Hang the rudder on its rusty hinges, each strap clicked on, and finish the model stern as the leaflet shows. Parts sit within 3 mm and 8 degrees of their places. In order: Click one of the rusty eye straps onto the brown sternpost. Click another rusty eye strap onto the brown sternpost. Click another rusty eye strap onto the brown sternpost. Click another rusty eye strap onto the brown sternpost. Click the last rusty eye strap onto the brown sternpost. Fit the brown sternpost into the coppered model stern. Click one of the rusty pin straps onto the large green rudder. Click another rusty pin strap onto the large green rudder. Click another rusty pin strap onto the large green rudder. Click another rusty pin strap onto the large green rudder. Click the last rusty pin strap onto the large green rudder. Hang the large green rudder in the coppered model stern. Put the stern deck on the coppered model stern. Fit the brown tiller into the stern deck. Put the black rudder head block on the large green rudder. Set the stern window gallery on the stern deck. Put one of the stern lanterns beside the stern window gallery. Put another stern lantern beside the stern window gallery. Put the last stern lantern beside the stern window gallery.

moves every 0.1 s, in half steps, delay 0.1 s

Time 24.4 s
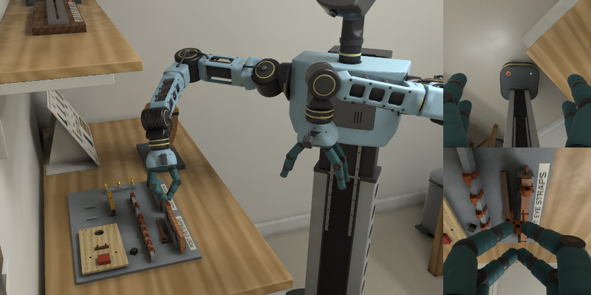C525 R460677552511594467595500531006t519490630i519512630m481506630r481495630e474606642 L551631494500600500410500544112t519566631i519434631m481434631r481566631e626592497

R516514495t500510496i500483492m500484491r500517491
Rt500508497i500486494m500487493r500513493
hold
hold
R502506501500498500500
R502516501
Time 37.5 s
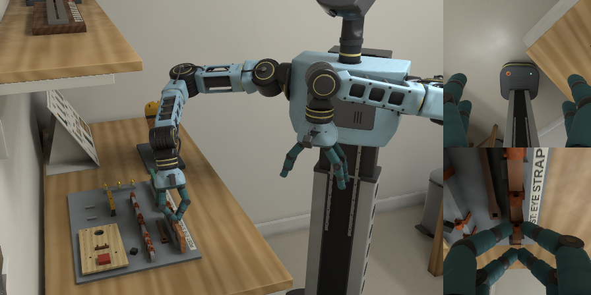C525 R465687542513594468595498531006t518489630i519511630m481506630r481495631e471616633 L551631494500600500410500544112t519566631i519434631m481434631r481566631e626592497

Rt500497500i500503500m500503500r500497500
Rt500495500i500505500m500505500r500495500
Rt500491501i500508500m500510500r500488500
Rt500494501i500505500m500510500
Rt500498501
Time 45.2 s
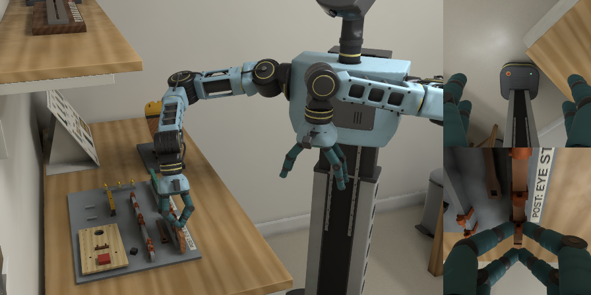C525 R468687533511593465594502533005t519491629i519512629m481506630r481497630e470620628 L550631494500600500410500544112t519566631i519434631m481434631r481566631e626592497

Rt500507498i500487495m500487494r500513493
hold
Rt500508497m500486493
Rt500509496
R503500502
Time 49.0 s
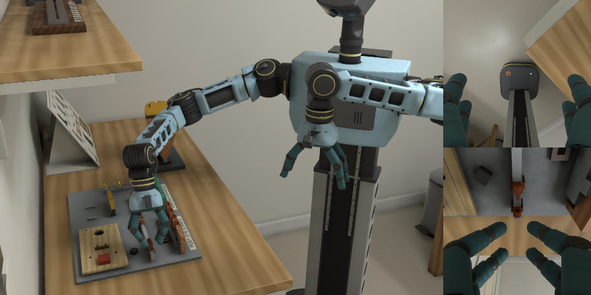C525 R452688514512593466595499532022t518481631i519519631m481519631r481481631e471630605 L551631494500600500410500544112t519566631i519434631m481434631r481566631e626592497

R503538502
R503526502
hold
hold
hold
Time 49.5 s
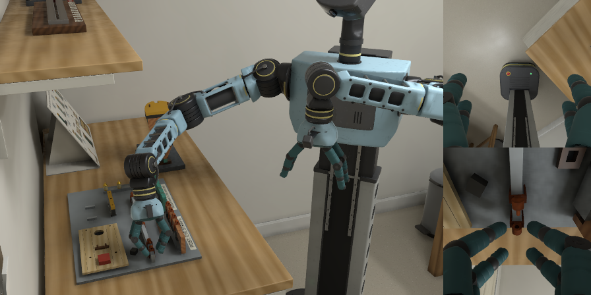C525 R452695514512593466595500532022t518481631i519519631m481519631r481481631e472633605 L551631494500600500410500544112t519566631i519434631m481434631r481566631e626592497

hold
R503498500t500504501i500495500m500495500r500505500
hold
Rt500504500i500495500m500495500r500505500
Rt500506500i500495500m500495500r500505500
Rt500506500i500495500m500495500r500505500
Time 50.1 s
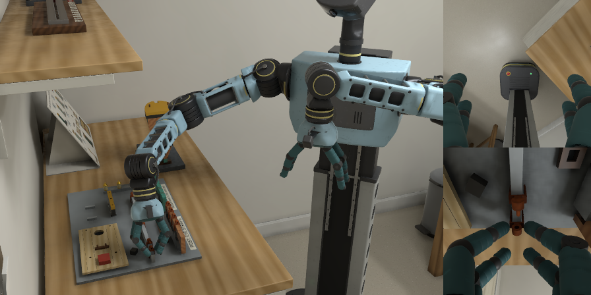C525 R452695514511593466595500532015t518484631i519515631m481515631r481485631e472633605 L551631494500600500410500544112t519566631i519434631m481434631r481566631e626592497

Rt500501500i500499500m500495500r500505500
Rt500499499i500500499m500495500r500505500
Rm500495500r500505500
Rm500495500r500505500
Rt500506498i500491497m500494497r500506497
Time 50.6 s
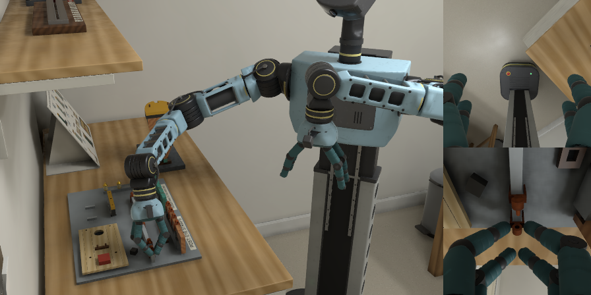C525 R452695514511593466595500532014t518485631i519515631m481508631r481492631e472633604 L551631494500600500410500544112t519566631i519434631m481434631r481566631e626592497

Rt500514494i500479491m500483490r500517490
Rt500520491i500470484m500475483r500526483
R503488502t500517493i500474487m500478486r500523486
R502472501t500513494i500479489m500480488r500520488
R502446501t500514494i500478488m500479487r500521487
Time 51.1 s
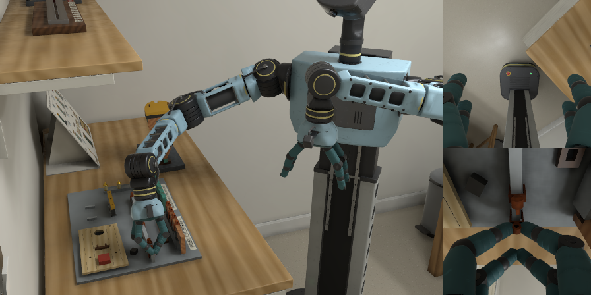C525 R452695514511593466595500532005t518489630i519510630m481505630r481495630e472632605 L551631494500600500410500544112t519566631i519434631m481434631r481566631e626592497

R503420502t500515493i500476487m500478486r500523486
R523412513t500511496i500483492m500484491r500516491e487464520
R553420529t500509497i500486494m500487493r500514493
R582442548t500511496i500482492m500484491r500517491
R599466559t500513493i500479489m500481488r500520488
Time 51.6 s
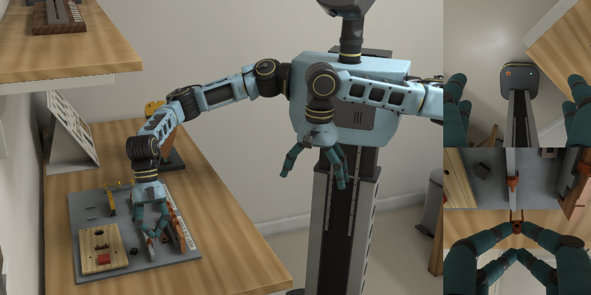C525 R454682515511593466595500531006t518489630i519511630m481505630r481495630e470627609 L551631494500600500410500544112t519566631i519434631m481434631r481566631e626591497

R591492553501500498500t500515493i500476487m500478486r500523486
R566512539t500517491i500473484m500475483r500525483
R538520519t500518490i500470481m500473481r500528480
R518516509r500528481
Rt501513494i500477488m500480488r500521488
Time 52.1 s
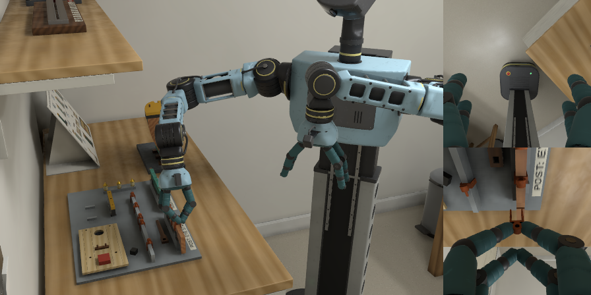C525 R470679525510593466595501531005t518490629i519511630m481505630r481495630e469623620 L551631494500600500410500544112t519566631i519434631m481434631r481566631e626592497

Rt501507498i500486494m500488494r500512494
hold
Rm500488494
hold
R502502501498498499500
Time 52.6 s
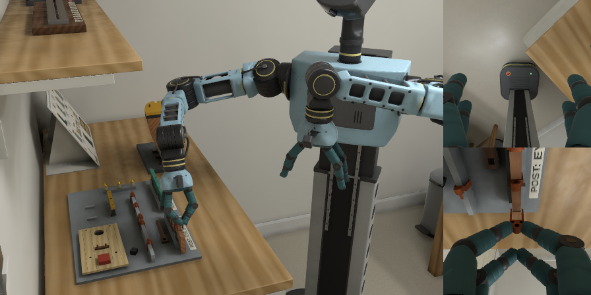C525 R471680525511593466595500531006t519489630i519511630m481505630r481494630e469623620 L551631494500600500410500544112t519566631i519434631m481434631r481566631e626591497

R502506501500496497500
R502512501498496496500
R504516501
R504522501498498499500
R503526502
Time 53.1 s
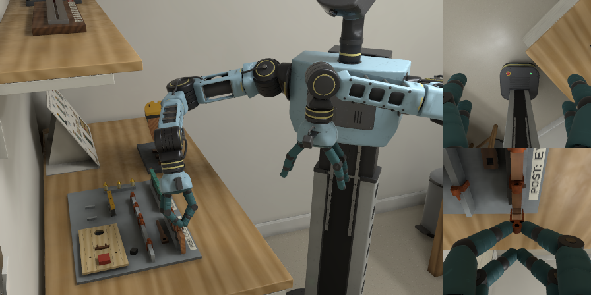C525 R471682525514593466594498533006t519489630i519511630m481505630r481494630e469623620 L551631494500600500410500544112t519566631i519434631m481434631r481566631e626591497

R502528501
R503526502
R503524500
R503520500
R503520502t499509496i501484493m500486493r500514493
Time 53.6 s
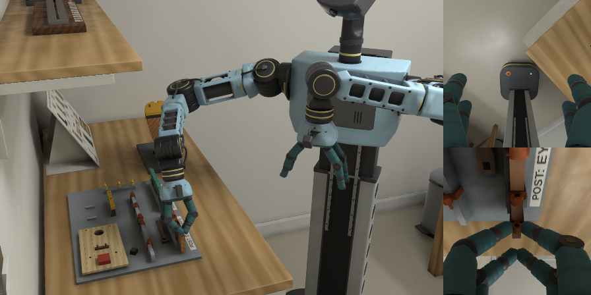C525 R471687525514593465594498534006t519489630i519511630m481505630r481494630e470625620 L551631494500600500410500544112t519566631i519434631m481434631r481566631e626591497

R502522501t500511495i501481491m500483491r500517491
R502520501t500513494i501479489m500480488r500520488
R502518501t500516493i500476487m500477486r500523486
R502510501t500517492i500474485m500475484r500525484
R502502501t500519490i500471483m500472481r500528481
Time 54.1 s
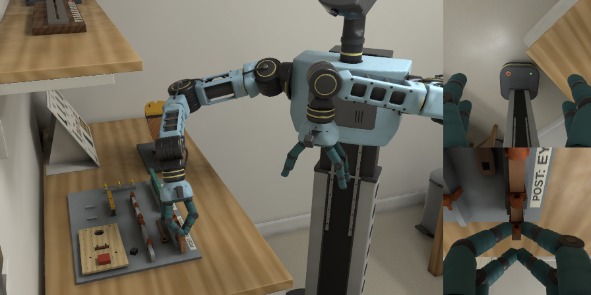C525 R471688525513593465594499534005t518489629i519510630m481505630r481495630e470626619 L551631494500600500410500544112t519566631i519434631m481434631r481566631e626592497

R502492501
R502486501m500473481
R502484501i500471482
Rt500516492i500474484m500476484r500525484
Rt500511496i500482491m500484491r500517491
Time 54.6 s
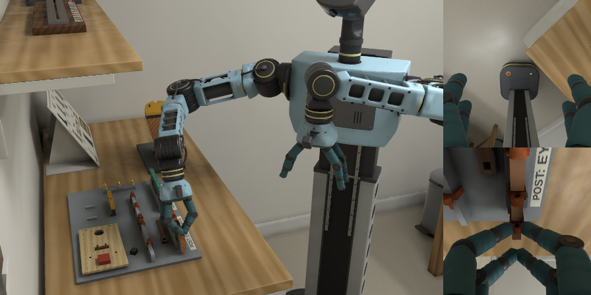C525 R471687525514593466594498534005t518490629i519510630m481505630r481495630e470625620 L550631494500600500410500544112t519566631i519434631m481434631r481566631e626592497

Rt500508497i500485493m500487493r500513493
Rt500508498i500486494m500488494r500512494
Rm500488494
R503502502t500509497
R503506502
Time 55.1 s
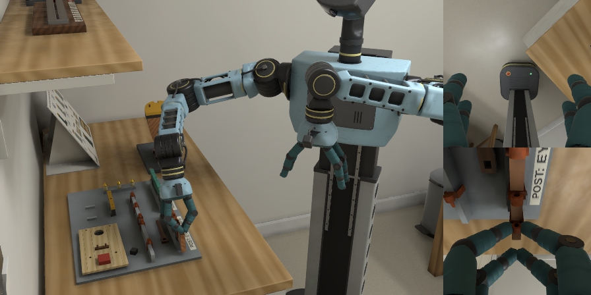C525 R471686525514593465594498534006t518489630i519511630m481505630r481494630e470625620 L551631494500600500410500544112t519566631i519434631m481434631r481566631e626591497

R503508502
hold
hold
hold
hold
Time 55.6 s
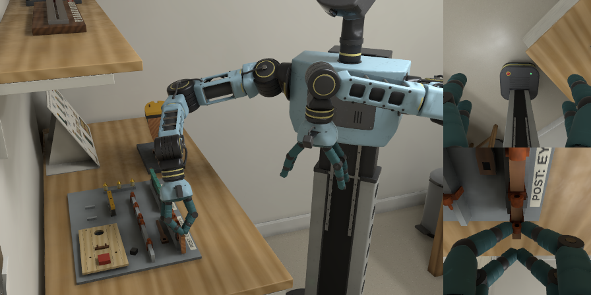C525 R471687525514593465594499534006t518489630i519511630m481505630r481494630e470625620 L551631494500600500410500544112t519566631i519434631m481434631r481566631e626591497

Rt500504498i500493497m500494497r500506497
Rt500501500i500500499m500499500r500499500
Rt500498500i500502500m500502500r500498500
Rt500496500i500504500m500504500r500496500
Rt500492500i500507500m500511500r500490500
Rt500491500i500508500r500490500
Rt500496501i500504501m500509501
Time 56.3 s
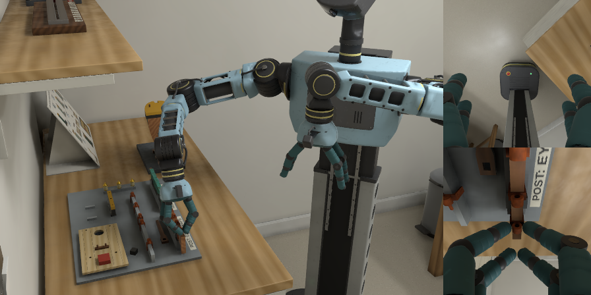C525 R471687525514593465594499534014t518485631i519515631m481510630r481490630e470625620 L551631494500600500410500544112t519566631i519434631m481434631r481566631e626591497

Ri500501500
R503490500
R503474500r500499500
R503458500502500501500m500501500
R504446498504500501500
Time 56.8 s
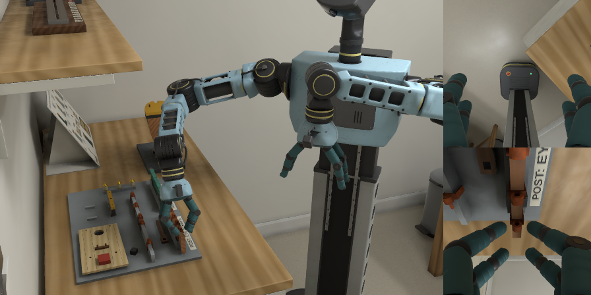C525 R471686525514593465594499534022t518481631i519519631m481518631r481482631e470625620 L551631494500600500410500544112t519566631i519434631m481434631r481566631e626591497

R507454491512502504500
R510474477519504508500
R512494471524504511500
R512504474521504512500
R511506483514502508500
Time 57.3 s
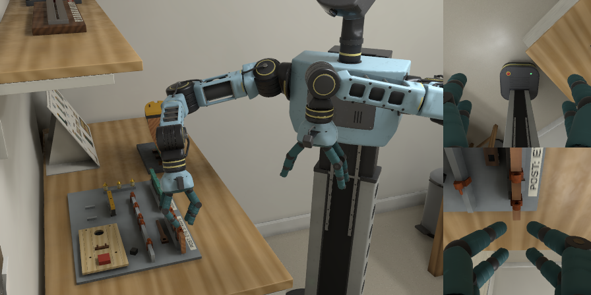C525 R472679522510596474595499532022t518481631i519519631m481519631r481482631e470625613 L551631494500600500410500544112t519566631i519434631m481434631r481566631e626591497

R506502492
R503500500503500502500
hold
hold
hold
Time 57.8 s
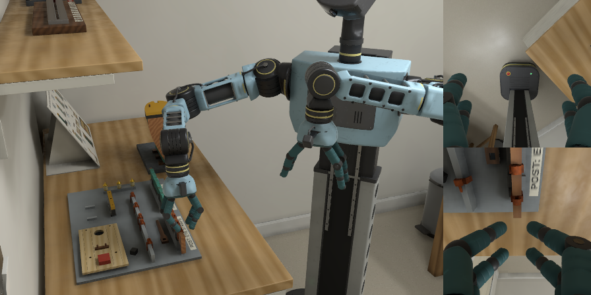C525 R472680520507598480595500531022t518481631i519519631m481519631r481481631e470627608 L551631494500600500410500544112t519566631i519434631m481434631r481566631e626591497

R504516501t500499499i500501500m500501500r500498500
R504534501
R504548501
R504550501
R503548500
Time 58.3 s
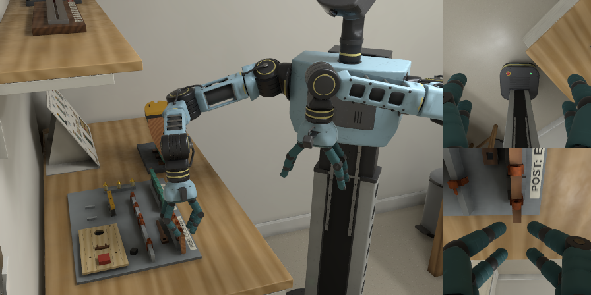C525 R473684520507598481595500531023t518480631i519520631m481520631r481480631e471628608 L551631494500600500410500544112t519566631i519434631m481434631r481566631e626591497

R502542501
R503528502
R503514502
R503504502499500502500
hold
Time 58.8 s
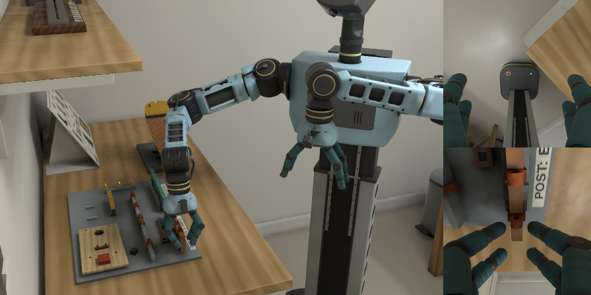C525 R473692520507598480595500531024t518480631i519520631m481520631r481480631e471631607 L551631494500600500410500544112t519566631i519434631m481434631r481566631e626591497

hold
Rt500504500i500496500m500495500r500504500
hold
Ri500496500m500495500
Rt500504500i500496500m500495500r500504500
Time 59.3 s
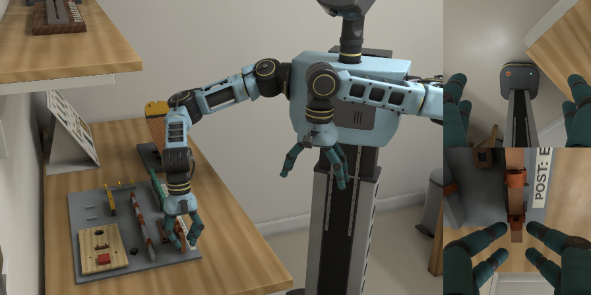C525 R473693520506598480595500531021t518481631i519518631m481518631r481481631e471631607 L551631494500600500410500544112t519566631i519434631m481434631r481566631e626591497

Ri500496500m500495500r500504500
Rt500504500i500496500m500495500
Rt500504500i500496500m500495500r500504500
Ri500496500m500495500r500504500
Rt500499500i500501500m500495500
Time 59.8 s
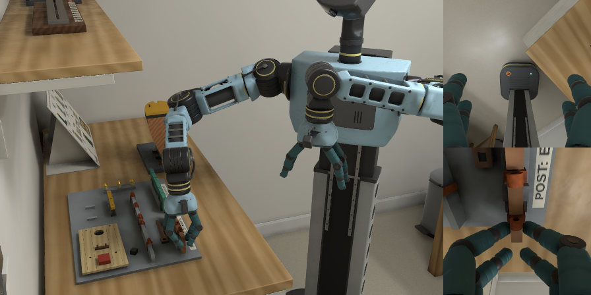C525 R473693520506598480595500531010t518487631i519513631m481510631r481487631e471631608 L551631494500600500410500544112t519566631i519434631m481434631r481566631e626591497

Ri500501500m500495500r500504500
R503498500r500504501
hold
Rr500505500
Rt500502499i500495498m500495498r500504498
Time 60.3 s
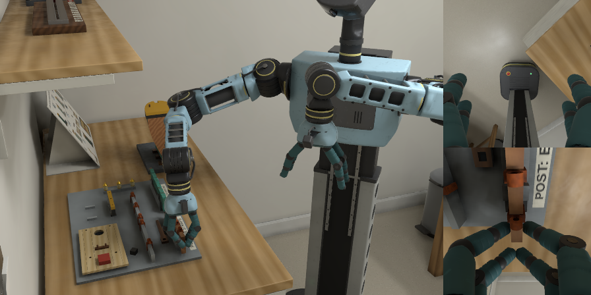C525 R473693520506598480595500531012t518486631i519514631m481506632r481491632e471631607 L551631494500600500410500544112t519566631i519434631m481434631r481566631e626591497

Rt500507497i500488495m500487494r500511494
Rt500504500i500495500m500498499r500504499
Rt500502500i500497499m500494498r500506498
Rt500506498i500490496m500488494r500513494
Rt500511495i500482491m500480489r500520489
Ri500482491r500520489
R503496502t500511495i500481491m500480488r500521489
R502484504i500482491
R501470506
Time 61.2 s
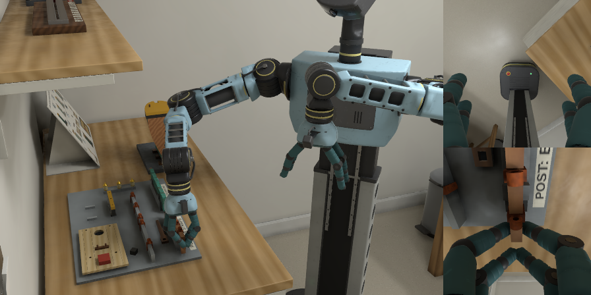C525 R473693520506598480595500531007t518488630i519511631m481504631r481494631e471631607 L551631494500600500410500544112t519566631i519434631m481434631r481566631e626591497

R499454512498500499500
R498442516496500499500
R493428525491500498500
R491416534488500496500
R487408546485500493500
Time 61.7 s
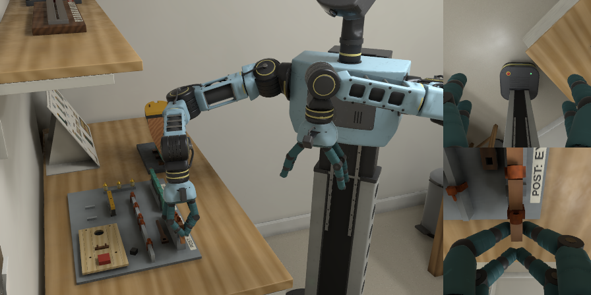C525 R472683522507597478595501531006t518488630i519511631m481504631r481494631e470627611 L551631494500600500410500544112t519566631i519434631m481434631r481566631e626591497

R484404556482500494500
R480406568481500492500
R478410577481498492500
R474420586481498492500
R473428590481498492500
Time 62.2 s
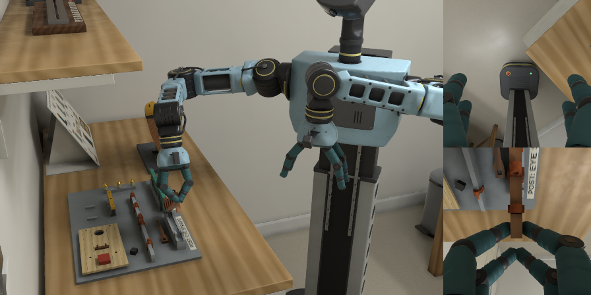C525 R469666532510594467595501531006t518489630i519511630m481504631r481494631e470615629 L551631494500600500410500544112t519566631i519434631m481434631r481566631e626592497

R472432592482500494500e544422600
R473432590483500492500
R477424576483500492500
R482420559485500493500
R488422541485500493500
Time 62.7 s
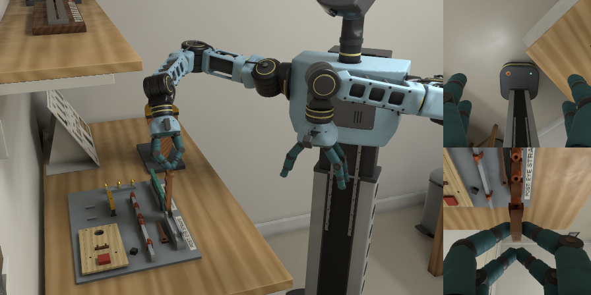C525 R462650552515587453595501531005t518489630i519510630m481504631r481494631e479599650 L551631494500600500410500544112t519566631i519434631m481434631r481566631e626592497

R493430528484500495500
R496444518485500493500
R500458510488500496500
R501474506
hold
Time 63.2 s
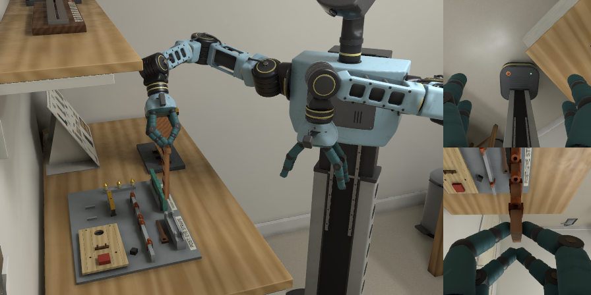C525 R460636557518581444595500531006t518488630i519510630m481504631r481494631e485595657 L551631494500600500410500544112t519566631i519434631m481434631r481566631e626592497

hold
hold
hold
R492494501498500499500t500517492i500474486m500472482r500528483
R479490501t500519490i500471482m500469478r500531479
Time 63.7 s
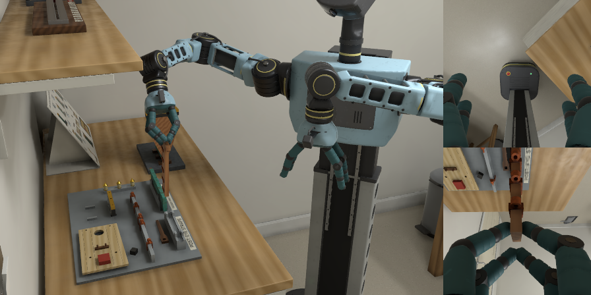C525 R460635558518580443595500531006t518488630i519510630m481504631r481494631e485595657 L551631494500600500410500544112t519566631i519434631m481434631r481566631e626592497

R464486500i500470482m500468477r500532478
R452484500497500500500
R438482498496500499500
R424480499494500498500
R410480501494500498500
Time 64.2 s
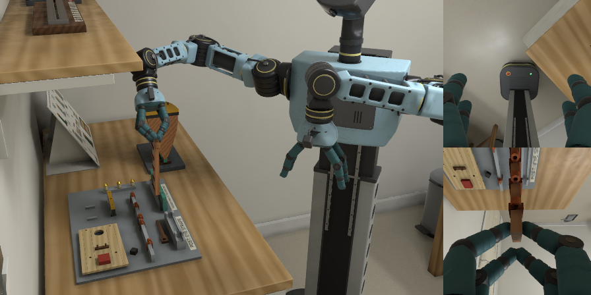C525 R452633557519579441595500531005t518489630i519510630m481504631r481494631e482597654 L551631494500600500410500544112t519566631i519434631m481434631r481566631e626592497

R401484507493500499500
R397490519493500499500
R403498531493500499500
R416504543493500499500
R433508550
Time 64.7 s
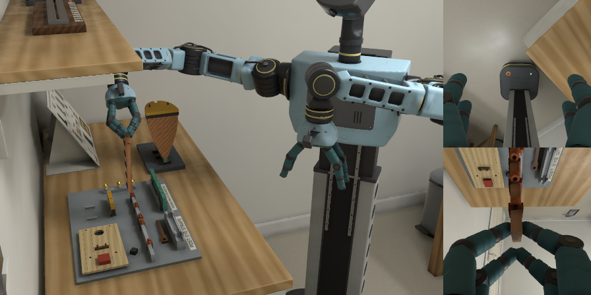C525 R434630559521576438595499532005t518489630i519510630m481504631r481494631e475603645 L551631494500600500410500544112t519566631i519434631m481434631r481566631e626592497

R452508552494502501500
R469508549
R482506542
R490504533500500500500
R497502520500500500500
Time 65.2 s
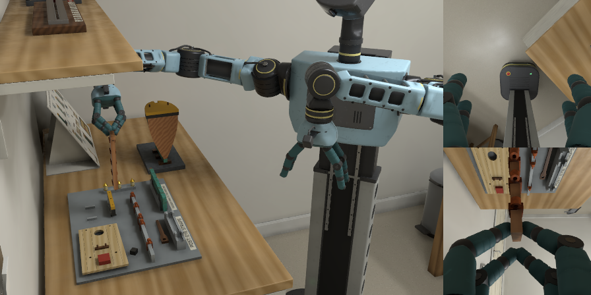C525 R421632569522573435595500532005t518489630i519510630m481504631r481494631e475604644 L551631494500600500410500544112t519566631i519434631m481434631r481566631e626592497

hold
hold
hold
hold
B496498500
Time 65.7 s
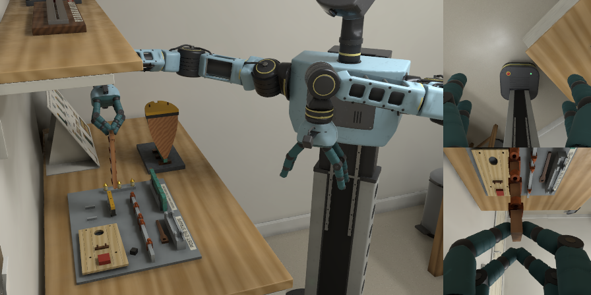C525 R420632572522572435595500532005t518489630i519510630m481504631r481494631e475603644 L551631494500600500410500544112t519566631i519434631m481434631r481566631e626592497

B489494500
B480489500
B473485500
B465481500
B459478500
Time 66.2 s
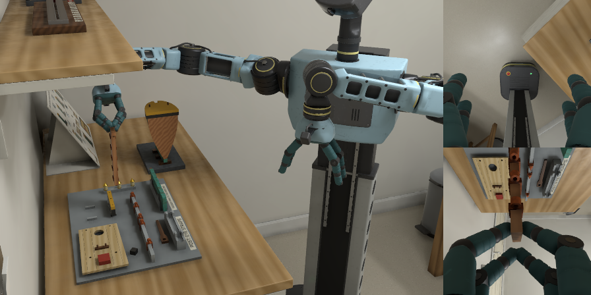C525 R420632579522573435595500532005t518489630i519510630m481504631r481494631e475603653 L550631502500600500410500544112t519566631i519434631m481434631r481566631e626591505

B453475501
B448472501
B443469500
B440467500
B438466500
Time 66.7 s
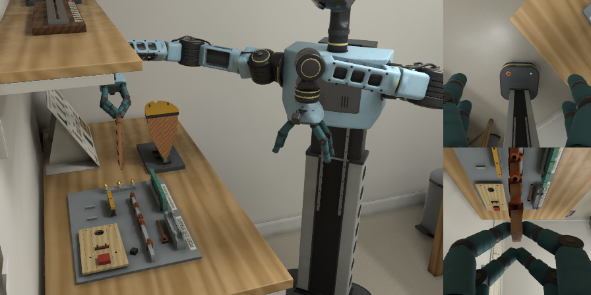C525 R419632608522573435595500532005t518489630i519510630m481504631r481494631e473603682 L550631531500600500410500544112t519566631i519434631m481434631r481566631e625591534

B437466501
B437466501
B439467500
B441468500
R503498500 B444470500
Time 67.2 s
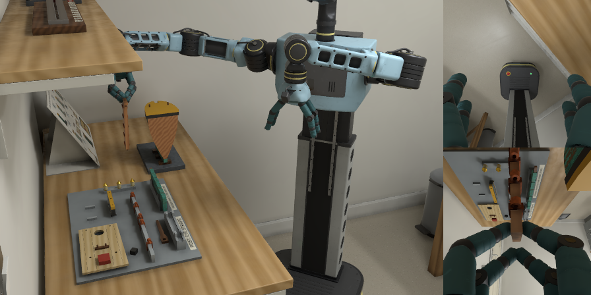C525 R417632646522572435595500532005t518489630i519510630m481504631r481494631e472603719 L548631569500600500410500544112t519566631i519434631m481434631r481566631e623592572

B448472501
B454475500
B460478500
B466482500
B473486501
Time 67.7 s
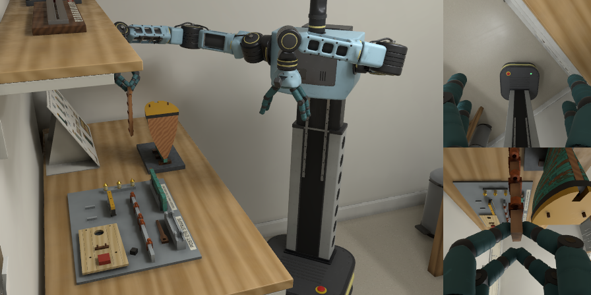C525 R416632677522572435595500532005t518489630i519510630m481504631r481494631e470603748 L547630599500600500410500544112t519566631i519434631m481434631r481566631e622592602

B482490500
B490494500
hold
hold
hold
